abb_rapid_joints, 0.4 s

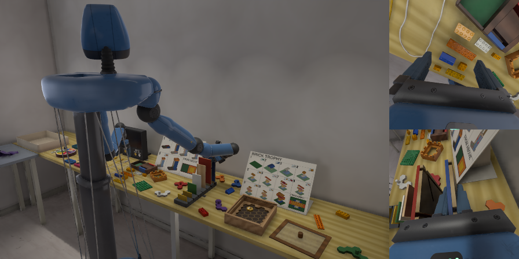R joints 17 44 37 52 -99 72, 636 -206 179, -2 81 -58, 100 2 0, 16. L joints 35 10 105 1 -113 167, 418 448 155, 3 1 -100, 37 -93 0, 94. Torso joints 747. Base. Camera -803 -1142 881, 78 57 -26, 59 -81 -1
T_ROB_R: MoveAbsJ [17.0,43.8,37.1,51.6,-99.3,71.6], vmax, fine, tool0;
T_ROB_R: g_MoveTo 15.7;
T_ROB_L: MoveAbsJ [34.8,9.8,104.6,0.6,-112.7,166.9], vmax, fine, tool0;
T_ROB_L: g_MoveTo 94.0;
Set_torso [747.0];
Set_base [0.0,0.0,0.0];

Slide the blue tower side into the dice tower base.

T_ROB_R: MoveAbsJ [15.8,40.6,49.0,53.2,-103.8,79.6], vmax, fine, tool0;
T_ROB_R: g_MoveTo 0.0;
T_ROB_L: MoveAbsJ [34.9,9.8,104.6,0.6,-112.7,166.8], vmax, fine, tool0;
Set_base [0.0,0.2,0.0];
